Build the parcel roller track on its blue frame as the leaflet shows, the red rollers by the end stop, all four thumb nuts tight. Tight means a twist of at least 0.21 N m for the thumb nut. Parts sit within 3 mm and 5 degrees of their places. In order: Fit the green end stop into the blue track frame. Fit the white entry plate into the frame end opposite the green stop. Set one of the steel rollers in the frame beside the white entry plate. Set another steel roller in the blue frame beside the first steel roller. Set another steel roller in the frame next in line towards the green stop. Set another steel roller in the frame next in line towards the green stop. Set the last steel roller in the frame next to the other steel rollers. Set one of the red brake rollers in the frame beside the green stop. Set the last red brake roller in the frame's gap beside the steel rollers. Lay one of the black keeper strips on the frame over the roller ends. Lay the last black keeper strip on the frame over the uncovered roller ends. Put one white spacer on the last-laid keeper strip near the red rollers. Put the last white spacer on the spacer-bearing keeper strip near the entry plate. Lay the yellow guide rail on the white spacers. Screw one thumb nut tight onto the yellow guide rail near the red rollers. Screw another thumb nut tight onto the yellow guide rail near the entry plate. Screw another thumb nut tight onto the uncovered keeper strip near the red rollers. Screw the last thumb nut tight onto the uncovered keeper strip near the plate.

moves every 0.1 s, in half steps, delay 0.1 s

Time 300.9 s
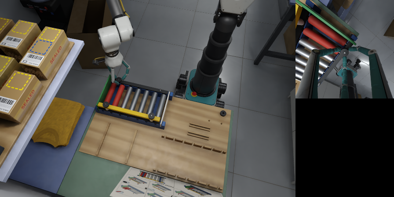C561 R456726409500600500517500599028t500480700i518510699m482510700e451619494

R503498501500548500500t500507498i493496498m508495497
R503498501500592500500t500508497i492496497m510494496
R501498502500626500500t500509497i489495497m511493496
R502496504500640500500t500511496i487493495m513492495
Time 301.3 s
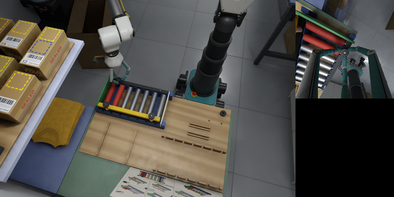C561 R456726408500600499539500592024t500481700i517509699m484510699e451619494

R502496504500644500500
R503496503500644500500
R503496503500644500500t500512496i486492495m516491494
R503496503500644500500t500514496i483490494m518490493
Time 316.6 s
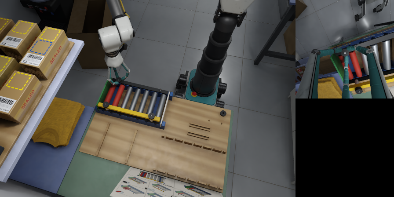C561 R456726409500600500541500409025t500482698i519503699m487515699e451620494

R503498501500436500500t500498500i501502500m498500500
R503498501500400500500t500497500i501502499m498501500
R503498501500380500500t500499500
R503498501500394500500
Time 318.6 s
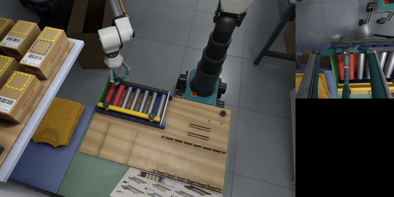C561 R456726408500600501559501419023t500483698i519504699m491515698e451620494

Ri460494484m517468487
Ri459495484m516466487
hold
Rt501524491i459495484m516464486
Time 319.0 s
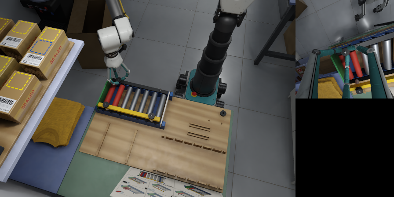C561 R455726408500600501541501409023t500483698i520504699m492515698e451620494

R508496503500518500500
R506496504500546500500t501524491i458496484m517463485
R505496502500556500500t501524491m517462485
R505496502500542500500t501525491i459496484m516461485
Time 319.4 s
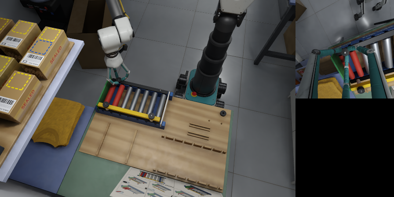C561 R456726408500600501533501406022t500483698i518506699m491514698e451620494

hold
Rt501525491
Rt501523491m519491491
Rt501514495i473490488m518512497
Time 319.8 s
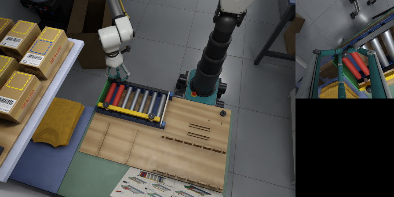C561 R457727410501600501516501401018t500489696i510511697m494481690e451620494

Rt501508497i483493493m508504498
Rt500502499i495498498m504501499
Rt500499500i500501500m500498499
R492494490496498502500t500499500i500501500m500499499
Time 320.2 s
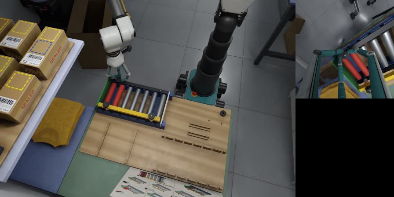C561 R458727410501600502516501401017t500489696i510510698m492484692e451620494

R493494494498490501500t500499500i499502500
R496494495498458501500i499502500m500502500
R497494497499422503500t500496500i502503499m495508502
R498496496498396501500t500490501i507504500m488517505
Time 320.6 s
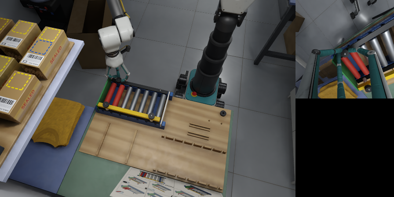C561 R456726409501600501522501402024t500484697i514512699m489481691e451620494

R501496497498384501500t500488501i510503500m489522506
R504498500500380500500t500491502i508501501m492521506e498494496
R505496502500386500500t500499502i503499501m497515504
R503496501500420500500t500502501i499498501
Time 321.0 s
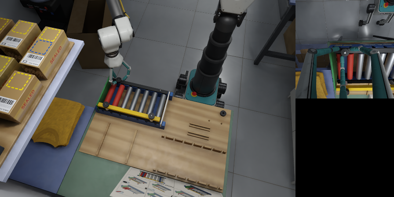C561 R456726409500600500575500434039t500471699i523515699m478504698e451620494

R503496503500456500500m500504500
Ri499499500m500502500
R503496501
hold
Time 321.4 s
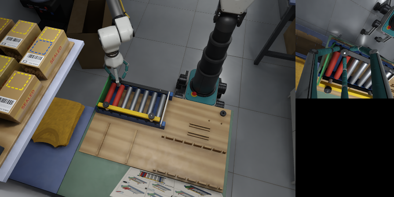C561 R456726409500600500593500464039t500473700i523513700m478513699e451619494

hold
Rt500506500i495497500m505497500
R503498501498502501500t500511500i491495500m509495500
Rt500507498i491495498m508495498
R503498503501510502500t500501500i499499500m501500500
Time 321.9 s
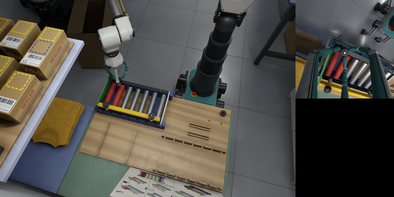C561 R456726408500600500593500464029t500479700i518511699m482511699e451619494

R503498503500544500500t500508498i491495497m509495497
R503496501500584500500t500519495i479488492m522488492
R503496501500614500500t500528489i467481484m533480484
R503496501500618500500t500528489i465483484m531478484
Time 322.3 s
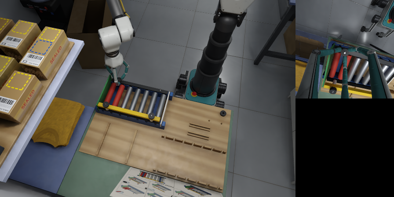C561 R456726409500600500584500446024t500482699i517508699m485511699e451619494

R503496501500588500500t500519493i473492490m521480489
Rt500517495i473497491m517476491
Rt500519493i468499489m516471489
Rt500522492i463499487m518467487
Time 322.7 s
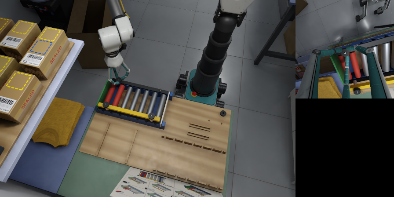C561 R456726409500600500544500410022t500484698i518501698m491516698e451620494

Rt500525490i460498485m521464484
Ri460500485m521463484
R502496499500522500500i461502485m520462484
R502496499500560500500i461503485m519461484
R502496499500574500500t501525490i460504485m518459483
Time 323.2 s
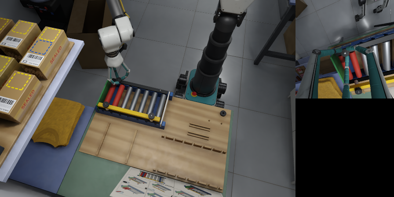C561 R456726409500600500541500409021t500484698i517501698m490516698e451620494

R502496499500556500500t501525490i459506485m517457483
R498494496499530503500t501525490i463510487m517456483
Rt501523491i466512489m517456484
Rt501522492i468512490m516457485
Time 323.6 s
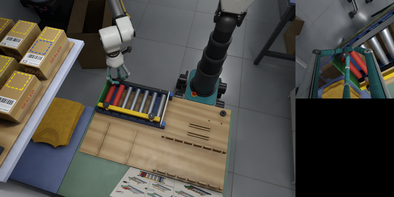C561 R457726409501600501511501401018t500485697i512497697m491518698e451620494

R493494499t501521492i469512490m516458485
Rt501516495i478504493m516471490
R493494499500500500500t500505498i493502498m505491498
Rt500499500i500501500m500501500
Ri500502500m498500500
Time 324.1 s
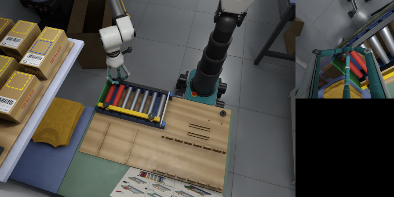C561 R457726409500600500509500400020t500485698i513496697m492518698e451620494

R497496499501492502500t500499500i500502500m497500501
R497496499498458501500t500499499i499503499m496500500
R499496498498418501500t500494500i503508500m493501500
R500496500500390500500t500491501i508512501m490498501
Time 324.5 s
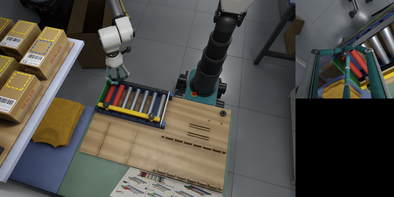C561 R456726409500600501515501401026t500482698i517496698m489519699e451620494

R503496501501376502500t500491502i508514502m491496501
R503496501501374502500t500496501i506514501m494495501
R504498500500380500500t500500501i500507501
R503496501500414500500t500502500i497502500m498498500
